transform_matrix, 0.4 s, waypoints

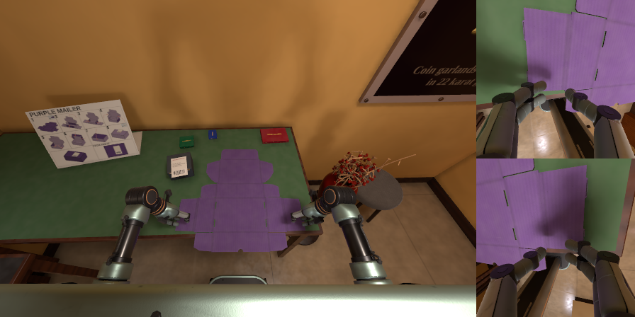R 373 -252 65, 0 27 -96, 0 -96 -27, 28, tips 0 -23 145, 12 22 147, -12 22 146. L 372 233 65, 1 -28 -96, -1 -96 28, 28, tips 0 23 146, 12 -22 147, -12 -23 147. Base. Head 0 53. Camera 128 0 816, 60 0 -80, 0 -100 0
right matrix: 1.000 -0.003 0.002 0.373 -0.004 -0.963 0.271 -0.252 0.001 -0.271 -0.963 0.065; gripper: 0.028; thumb: 0.000 -0.023 0.145; index: 0.012 0.022 0.147; middle: -0.012 0.022 0.146
left matrix: 1.000 -0.006 0.005 0.372 -0.004 -0.960 -0.281 0.233 0.007 0.281 -0.960 0.065; gripper: 0.028; thumb: 0.000 0.023 0.146; index: 0.012 -0.022 0.147; middle: -0.012 -0.023 0.147
base: 0.000 0.000 0.000
head: 0.001 0.924

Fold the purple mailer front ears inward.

right matrix: 1.000 0.002 0.002 0.303 0.001 -0.884 0.467 -0.203 0.003 -0.467 -0.884 0.073; gripper: 0.029
left matrix: 1.000 0.006 0.003 0.298 0.006 -0.882 -0.471 0.184 0.000 0.471 -0.882 0.073
